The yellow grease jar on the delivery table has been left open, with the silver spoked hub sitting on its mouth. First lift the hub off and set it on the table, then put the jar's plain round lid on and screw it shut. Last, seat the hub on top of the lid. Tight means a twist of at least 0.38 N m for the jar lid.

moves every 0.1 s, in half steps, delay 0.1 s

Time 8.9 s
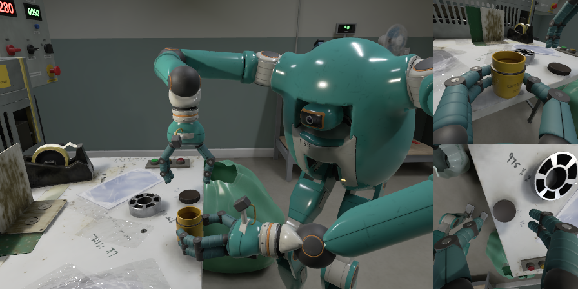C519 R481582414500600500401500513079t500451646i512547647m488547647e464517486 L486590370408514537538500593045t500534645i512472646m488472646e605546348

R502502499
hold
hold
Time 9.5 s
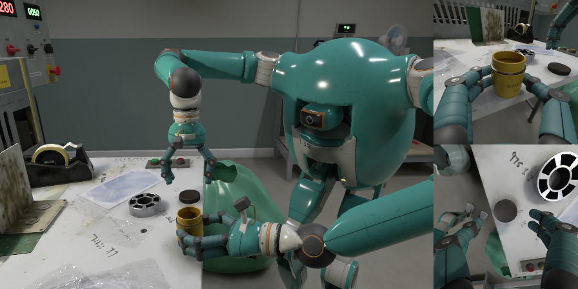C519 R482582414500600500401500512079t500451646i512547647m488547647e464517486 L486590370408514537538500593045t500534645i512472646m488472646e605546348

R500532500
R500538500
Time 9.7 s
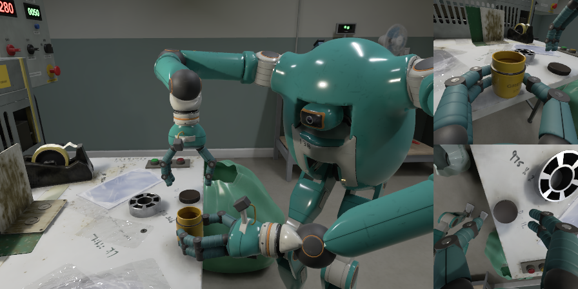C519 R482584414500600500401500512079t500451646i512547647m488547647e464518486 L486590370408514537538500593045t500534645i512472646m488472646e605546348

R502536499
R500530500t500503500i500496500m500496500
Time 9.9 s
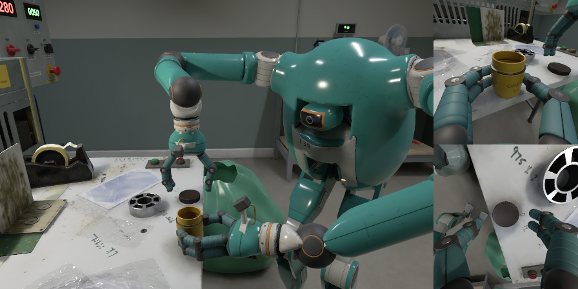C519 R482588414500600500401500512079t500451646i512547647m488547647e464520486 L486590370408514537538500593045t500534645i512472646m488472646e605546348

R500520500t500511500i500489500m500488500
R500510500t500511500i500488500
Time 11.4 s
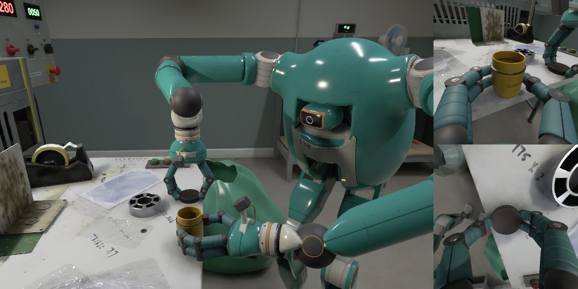C519 R482593414500600500401500511044t500468645i512530647m488530647e464523486 L486590370408514537538500593045t500534645i512472646m488472646e605546348

R502450499500454500500
R503434495501442502500
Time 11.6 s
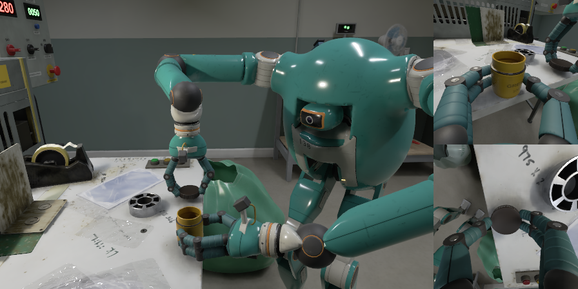C519 R482589414500600500400500497044t500468645i512530647m488530647e464522486 L486590370408514537538500593045t500534645i512472646m488472646e605546348

R502426474501436502500
R503430451502434499500
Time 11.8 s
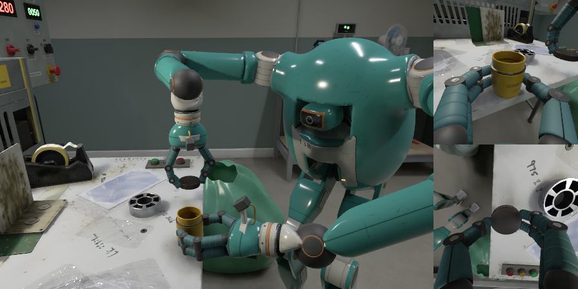C519 R482581413500600499404499473044t500468645i512530647m488530647e464519486 L486590370408514537538500593045t500534645i512472646m488472646e605546348

R504454429502434499500
R506476411501434502500e530492418
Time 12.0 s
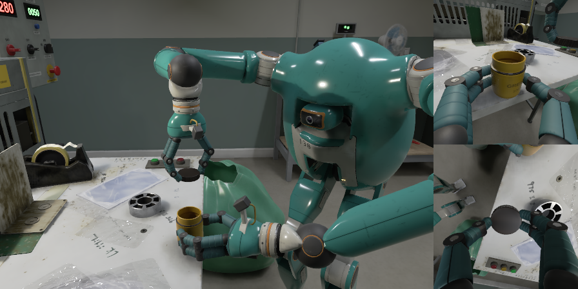C519 R483574406500600500413500450044t500468645i512530647m488530647e465516481 L486590370408514537538500593045t500534645i512472646m488472646e605546348

R508492404501434502500e538496411
R506498405500434500500
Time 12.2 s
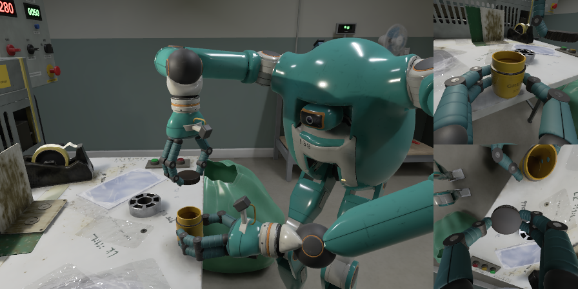C519 R484572396500600500428500430044t500468645i512530647m488530647e468515472 L486590370408514537538500593045t500534645i512472646m488472646e605546348

R507500407500436500500
R505502414499442503500
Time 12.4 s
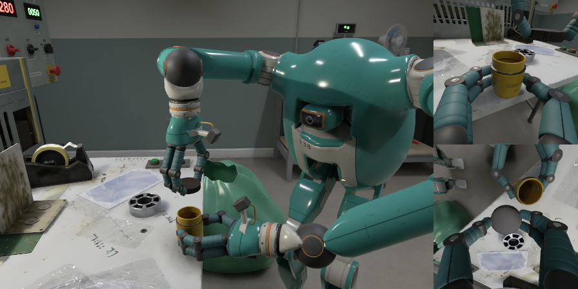C519 R484572386501600501448501415044t500468645i512530647m488530647e473516462 L486590370408514537538500593045t500534645i512472646m488472646e605546348

R505508433499454503500
R502512455499470503500
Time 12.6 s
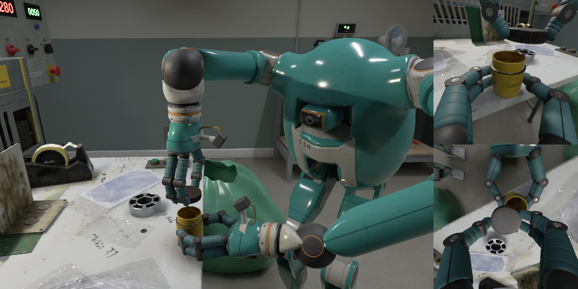C519 R485573377501600501466501406044t500468645i512530647m488530647e480516453 L486590370408514537538500593045t500534645i512472646m488472646e605546348

R499510477498484501500
R499508492
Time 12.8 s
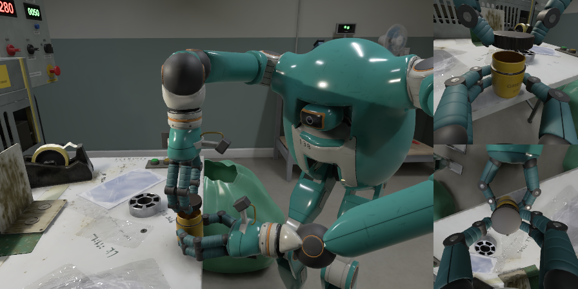C519 R486574373500600501475501403044t500468645i512530647m488530647e484517448 L486590370408514537538500593045t500534645i512472646m488472646e605546348

R499504498498500501500
hold
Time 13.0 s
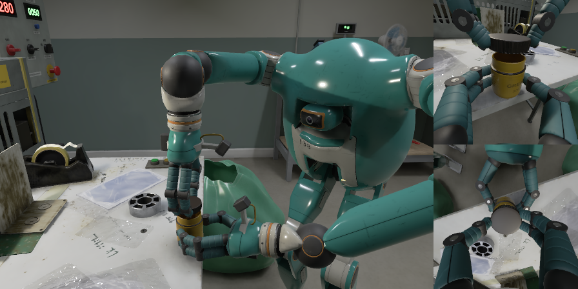C519 R486575372501600500477501403044t500468645i512530647m488530647e485518447 L486590370408514537538500593045t500534645i512472646m488472646e605546348

hold
hold
R501502502
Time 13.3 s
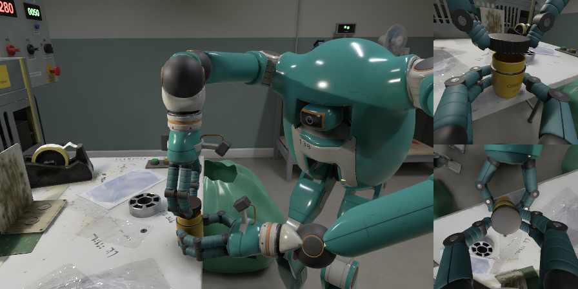C519 R485575372500600500476500403044t500468645i512530647m488530647e484518447 L486590370408514537538500593045t500534645i512472646m488472646e605546348

R503504503
R503506501
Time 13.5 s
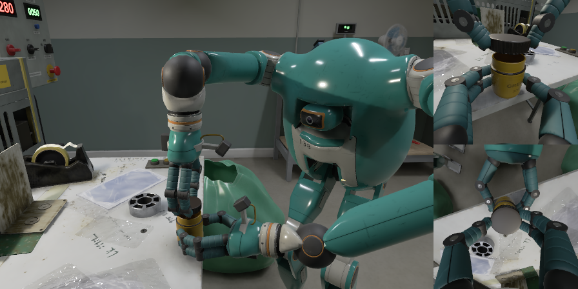C519 R486575372500600500476500403044t500468645i512530647m488530647e484518447 L486590370408514537538500593045t500534645i512472646m488472646e605546348

R500508500
R500510500
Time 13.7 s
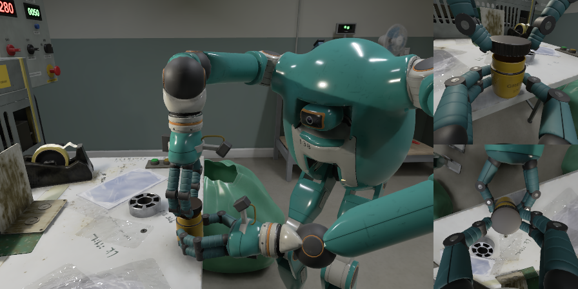C519 R486576372500600500476500403044t500468645i512530647m488530647e484518447 L486590370408514537538500593045t500534645i512472646m488472646e605546348

R500510500
R500510500
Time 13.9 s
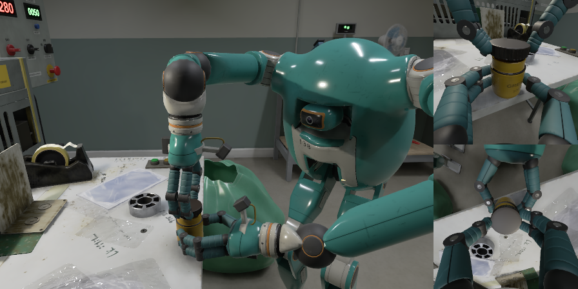C519 R486577373500600500476500403044t500468645i512530647m488530647e484519447 L486590370408514537538500593045t500534645i512472646m488472646e605546348

R500510500
R500510500
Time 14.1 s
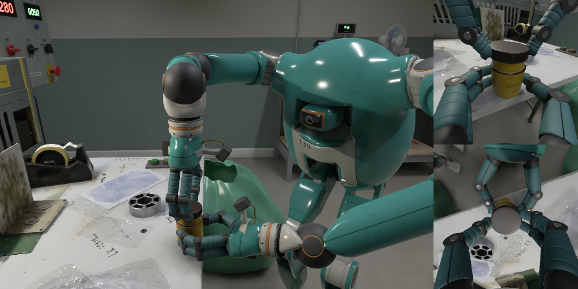C519 R486578373500600500476500403044t500468645i512530647m488530647e484519447 L486590370408514537538500593045t500534645i512472646m488472646e605546348

R500508500
R500506500
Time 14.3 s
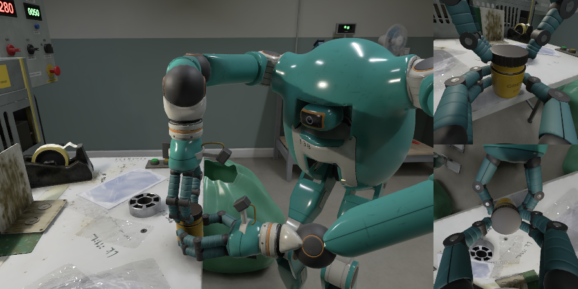C519 R486579373500600500476500403044t500468645i512530647m488530647e484520447 L486590370408514537538500593045t500534645i512472646m488472646e605546348

hold
hold
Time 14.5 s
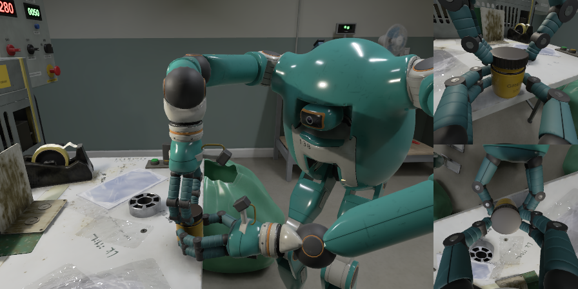C519 R486579373500600500476500403044t500468645i512530647m488530647e484520447 L486590370408514537538500593045t500534645i512472646m488472647e605546348

R500500500500504500500
R500504500500524500500
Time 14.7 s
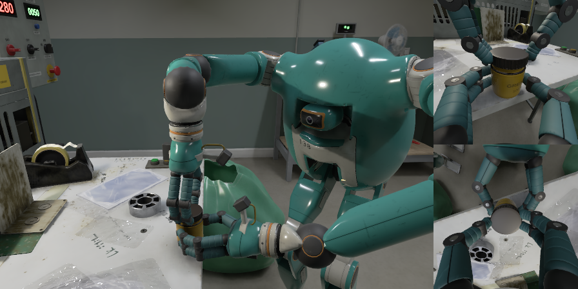C519 R486579373500600500476500403044t500468645i512530647m488530647e484520447 L486590370408514537538500593045t500534645i512472646m488472647e605546348

R498506501500548500500
R498508501500568500500
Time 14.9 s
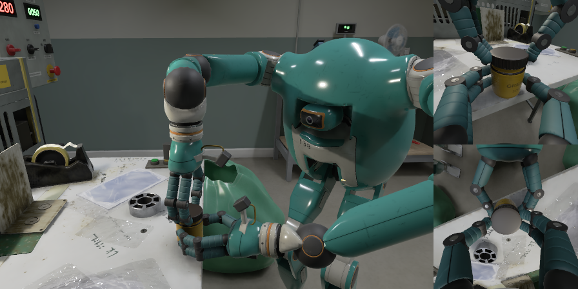C519 R486580373500600500464500407044t500468645i512530647m488530647e484520447 L486590370408514537538500593045t500534645i512472646m488471647e605546348

R498508501500580500500
R498508501500586500500
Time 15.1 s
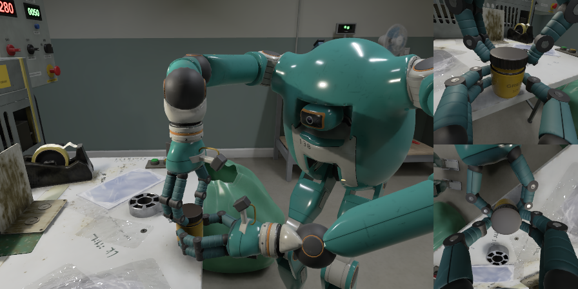C519 R486580373500600500440500420044t500468645i512530647m488530647e484520447 L486590370408514537538500593045t500534645i512472646m488471647e605546348

R498508501500588500500
R497508503500588500500
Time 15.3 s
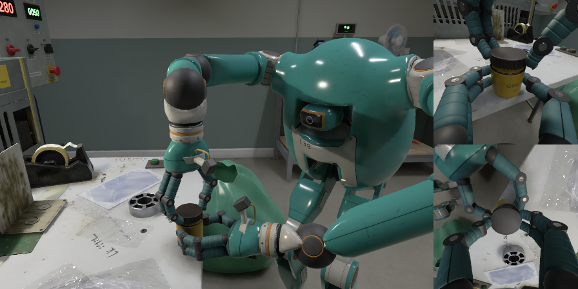C519 R486580372500600500417500444044t500468645i512530647m488530647e484520447 L486590370408514537538500593045t500534645i512472646m488471647e605546348

R497510503499588498500
R497508503499588498500
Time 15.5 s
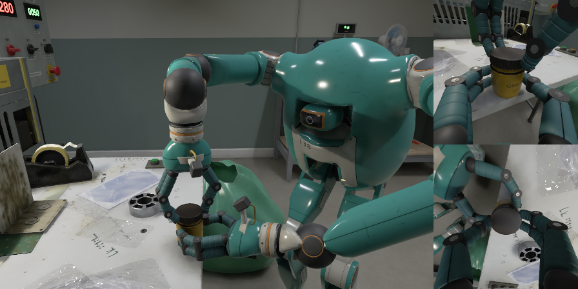C519 R486580373500600500404500473044t500468645i512530647m488530647e484520447 L486590370408514537538500593045t500534645i512472646m488471647e605546348

R499508503500588500500
R499510503500588500500
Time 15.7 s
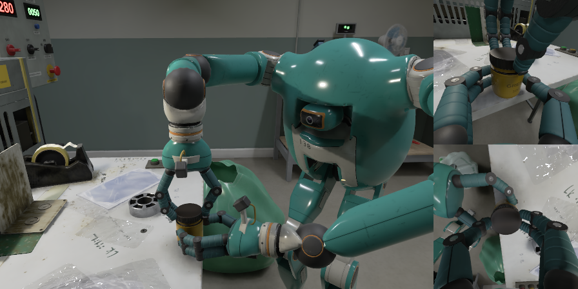C519 R486580373500600500400500506044t500468645i512530647m488530647e484520448 L486590370408514537538500593045t500534645i512472646m488471647e605546348

R499508503500590500500
R499508503499590498500
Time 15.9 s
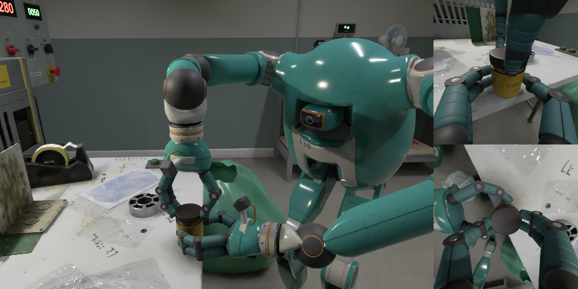C519 R486580373500600499408500538044t500468645i512530647m488530647e484520448 L486590370408514537538500593045t500534645i512472646m488471647e605546348

R499510503499588498500
R499510504501588497500
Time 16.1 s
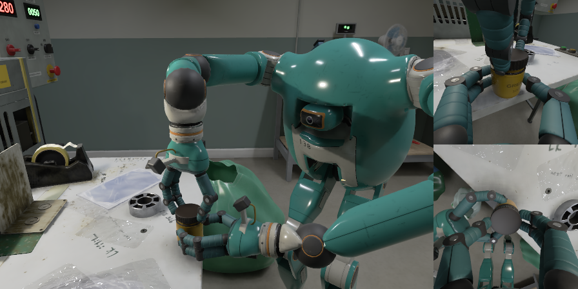C519 R486580373500600499425501567044t500468645i512530647m488530647e484520448 L486590370408514537538500593045t500534645i512472646m488471647e605546348

R501508504502588499500
R501508502500588500500
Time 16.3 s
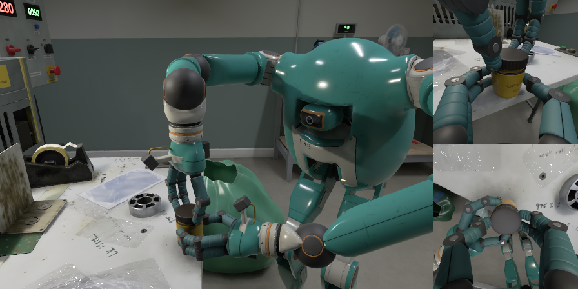C519 R486580373500600500451500587044t500468645i512529646m488529647e483520448 L486590370408514537538500593045t500534645i512472646m488471647e605546348

R501508502499588498500
R501508504499588498500
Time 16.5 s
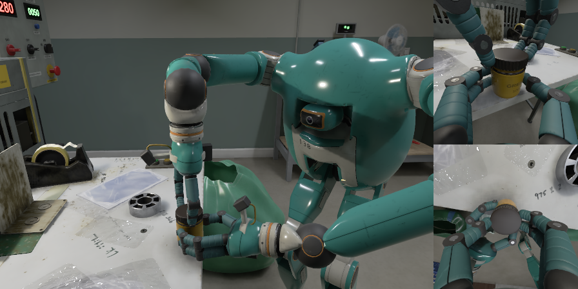C519 R486580373500600499482500598044t500468645i512529646m488529647e484520448 L486590370408514537538500593045t500534645i512472646m488471647e605546348

R501510502499588498500
R503510501500588500500
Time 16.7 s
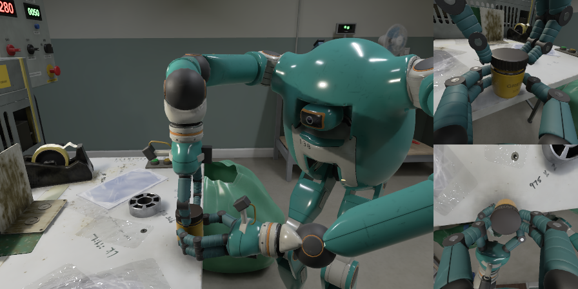C519 R486580373500600499515501599044t500468645i512529646m488529647e483520448 L486590370408514537538500593045t500534645i512472646m488471647e605546348

R503508501502588499500
R503510501499588498500
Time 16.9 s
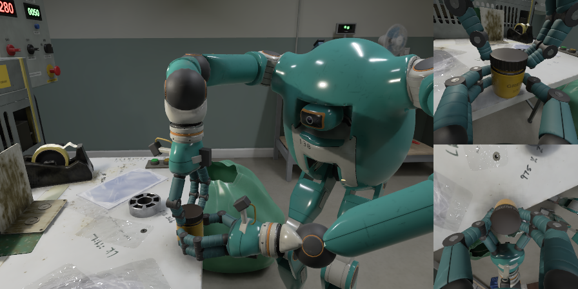C519 R486580373499600500546501589044t500468645i512529646m488529647e483520448 L486590370408514537538500593045t500534645i512472646m488472647e605546348

R503510501499588498500
R501510502499586498500
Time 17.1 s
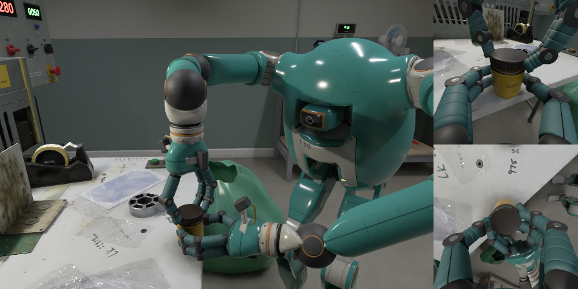C519 R486580373500600499573501568044t500468645i512529646m488529647e484520448 L486590370408514537538500593045t500534645i512472646m488472647e605546348

R502510499500582500500
R502508499500566500500
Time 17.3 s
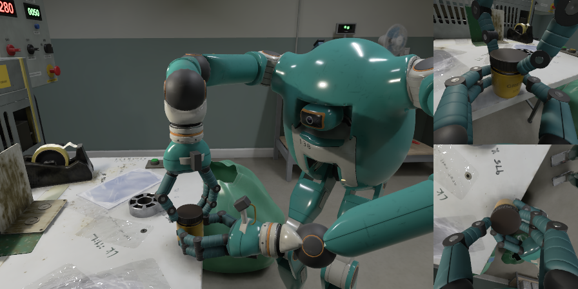C519 R486580373500600499591500542044t500468645i512529646m488529647e483520448 L486590370408514537538500593045t500534645i512472646m488472647e605546348

R503510501500548500500
R501510502500532500500
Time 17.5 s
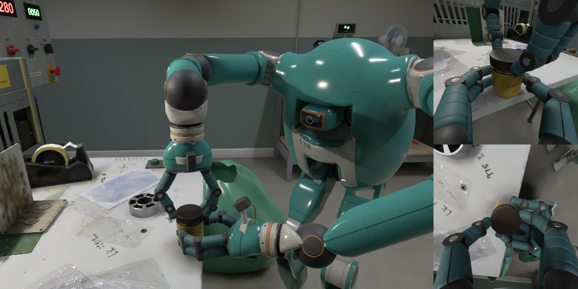C519 R486580373500600500598500521044t500468645i512529646m488529647e484520448 L486590370408514537538500593045t500534645i512472646m488472647e605546348

R500508500502524499500
R500510500502520499500
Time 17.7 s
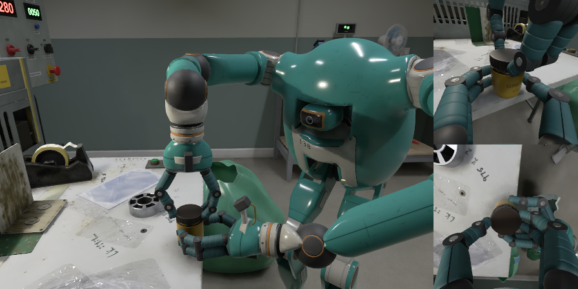C519 R486580373500600499599500510044t500468645i512529646m488529647e483520448 L486590370408514538538500593045t500534645i512472647m488471647e605546348

R502510499500518500500 Li500522493m500523492
R500510500500520500500
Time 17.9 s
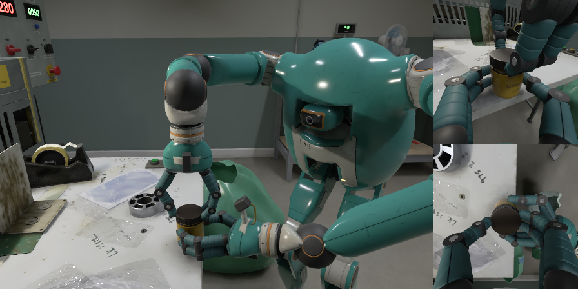C519 R486580373500600500600500504044t500468645i512529646m488529647e484520447 L486590370408514538538500592045t500534645i512472647m488471647e605546348

R500508500500518500500
R500510500500514500500
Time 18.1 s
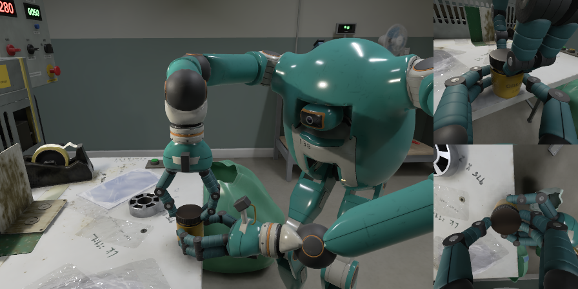C519 R486580373500600500600500497044t500468645i512529646m488529647e484520448 L486590370409514538538500592045t500534645i512472647m488471647e605546348

R500510500500510500500
R500510500502510499500
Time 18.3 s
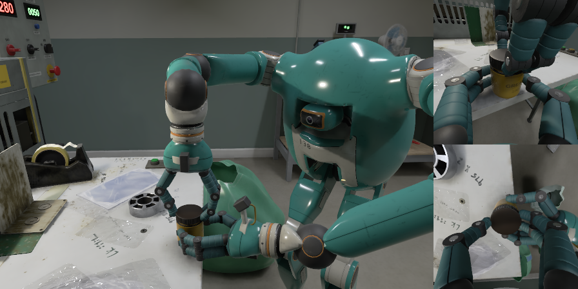C519 R486580373500600499600500493044t500468645i512529646m488529647e484520448 L486590370409514538539500592045t500533645i512472647m488471647e605546348

R500508500502510499500
R500510500500508500500
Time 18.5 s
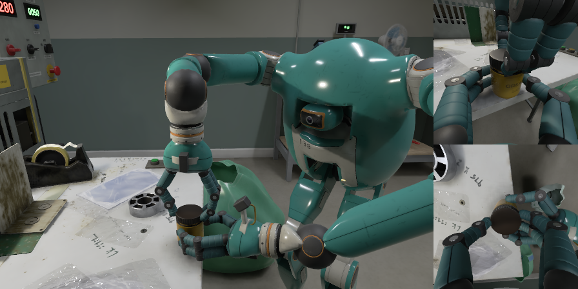C519 R486580373500600500600500491044t500468645i512529646m488529647e484520447 L486590370409514538539500592045t500533645i512472647m488471647e604546348

R500500500500500500500 L500500500500500500500
hold
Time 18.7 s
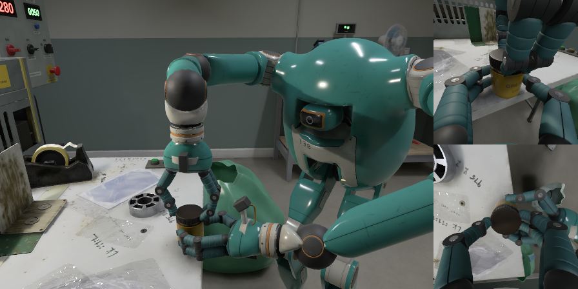C519 R486580373500600500599500490044t500468645i512529646m488529647e484520448 L486590370409514539539500592045t500533645i512471647m488471647e604545348

R499502498
R500502500500502500500
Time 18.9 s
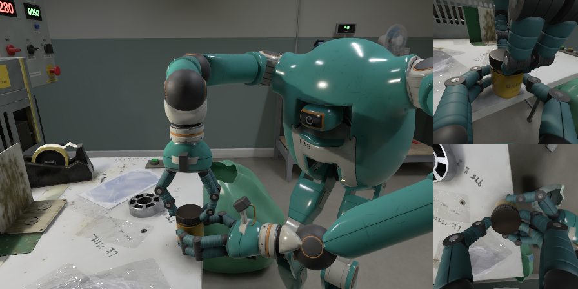C519 R486580373500600500600500491044t500468645i512529646m488529647e484520447 L486590370409514539540500592045t500533645i512471647m488471647e604545348

hold
Rt500523493i500482496m500482495
R500502500500500500500t500509498i500493499m500493499
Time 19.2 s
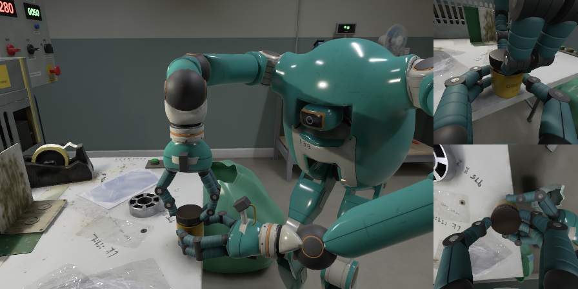C519 R486580373500600500600500491044t500468645i512529646m488529647e484520447 L486590370409514539540500592045t500533645i512471647m488471647e604545348

Rt500499500i500501500m500501500
R500502500500500500500t500498500i500502500m500502500
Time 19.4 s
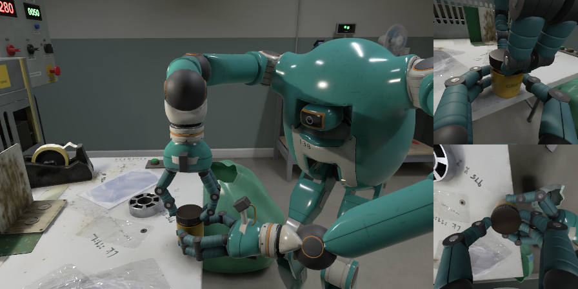C519 R486580373500600500600500492045t500467645i512530647m488530647e484520447 L486590370409514539539500592045t500533645i512471647m488471647e604545348

R500500500t500497500i500503500m500503500
R500488500500502500500t500497500i500503500m500504500
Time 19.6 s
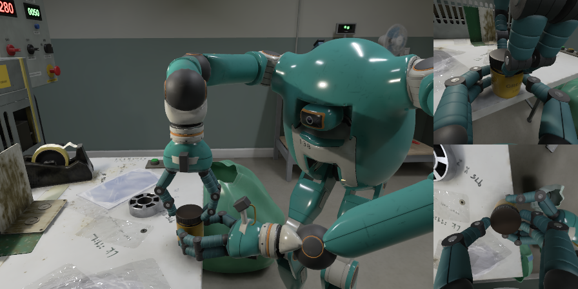C519 R486580373500600500600500492049t500465645i512531647m488531647e484520447 L486590370409514539539500592045t500533645i512471647m488471647e604545348

R498472501t500497500i500505500m500505500
R484462516t500489500i500512500m500512500
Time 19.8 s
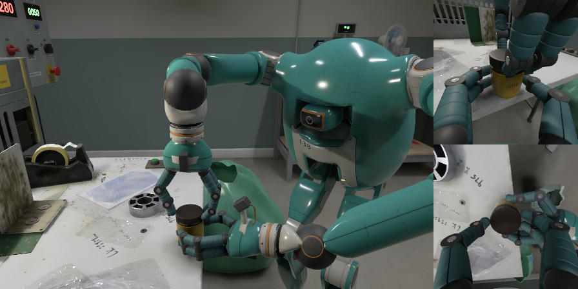C519 R486579373500600500600500492052t500464645i512533647m488533647e484519447 L486590370409514539539500592045t500533645i512472647m488471647e604545348

R465462535500496500500t500482500i500519500m500518500
R444474554500490500500t500476500i500524500m500523500
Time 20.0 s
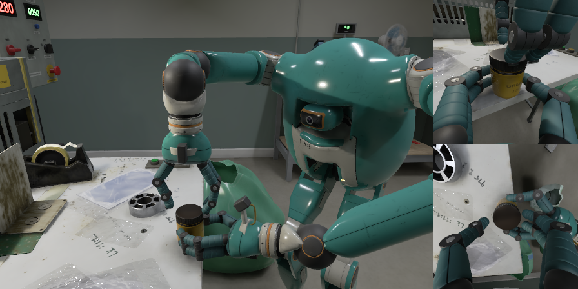C519 R485575374500600500600500491060t500460645i512537647m488538647e483517449 L486590370409514538539500592045t500533645i512472647m488471647e604545348

R430490568500486500500t500484500
R425500573500486500500
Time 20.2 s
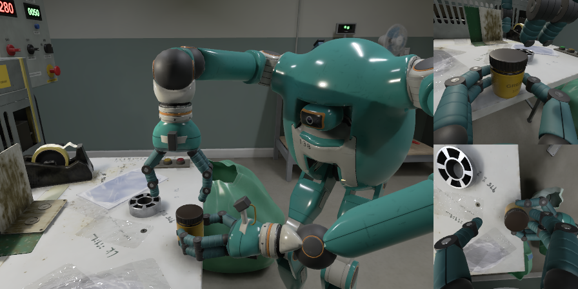C519 R479572380500600500600500495088t500446646i512552647m488551647e478515455 L486590370409514538539500592045t500533645i512472647m488471647e605545348

R425502573500486500500
R429506570502486499500
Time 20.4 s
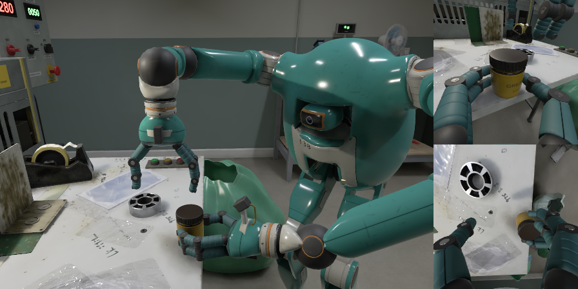C519 R470572388500600499600500500104t500439646i512560647m488560647e473515463 L486590370409514538539500592045t500533645i512472647m488471647e605545348

R437516563502488499500
R456530544500490500500
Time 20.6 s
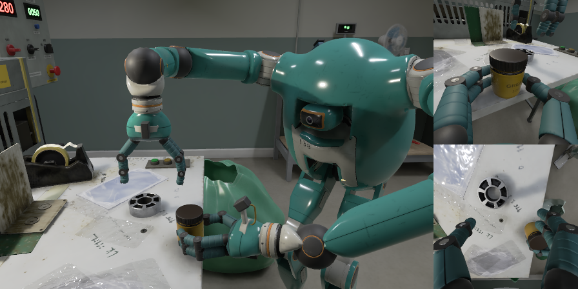C519 R462572395500600500600500506105t500438646i512561647m488560647e469516470 L486590370409514538539500592045t500533645i512472647m488471647e605545348

R480540522500492500500
R494530506
